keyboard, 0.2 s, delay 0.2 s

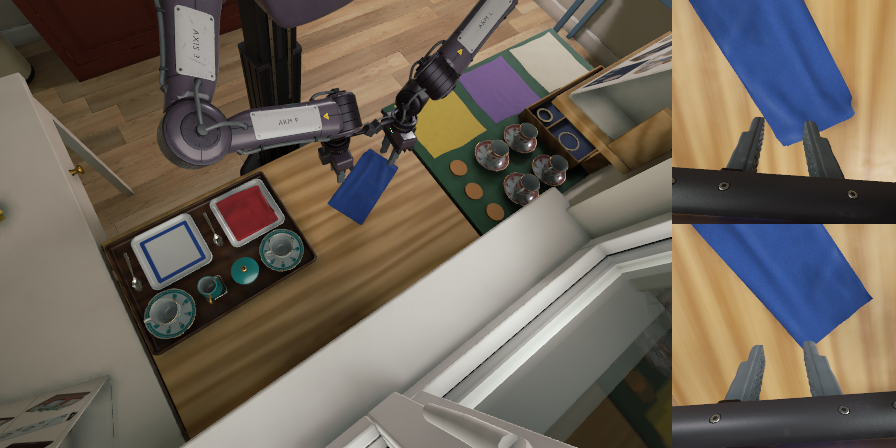R 95 786 451, 14 99 -8, 37 -13 -92, 36. L 244 786 518, -3 99 -14, -37 12 92, 36. Base. Camera 886, 11 93 35, 99 -12 0

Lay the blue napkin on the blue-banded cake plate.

R> d4 r1 w6 i1 e6 z5 L> d5 r2 s12 i1 e6 j1 z5
